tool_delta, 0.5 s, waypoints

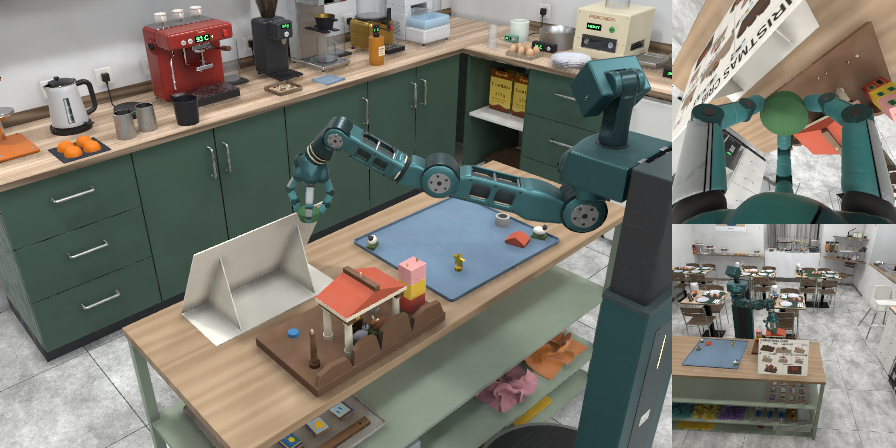R -104 808 1517, -11 99 -3, 86 8 -50, 52, tips 0 -34 152, 30 17 152, -29 17 152. Base. Camera 1111, -2 49 87, 100 4 0

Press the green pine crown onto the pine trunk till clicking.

R321598540497497466485t500513496i483490494m517488493 B500500500
